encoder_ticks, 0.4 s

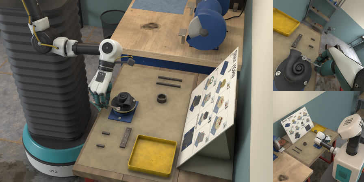R joints 15 17 80 -22 -100 100, 417 -466 50, 7 -3 -100, -29 -96 1, 3, tips 15 36 124, 24 54 126, 6 55 125, -10 43 56, -22 42 51. Torso joints 450. Base. Camera 726 -1465 1010, -14 75 -65, 98 18 0
2222,2243,2959,1802,915,3183,3,15,36,124,24,54,126,6,55,125,-10,43,56,-22,42,51,450,0,0,2048

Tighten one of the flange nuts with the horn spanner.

2086,2368,3092,1948,1073,2993,0,16,47,121,22,48,123,6,49,122,-10,43,56,-22,42,51,450,0,0,2048
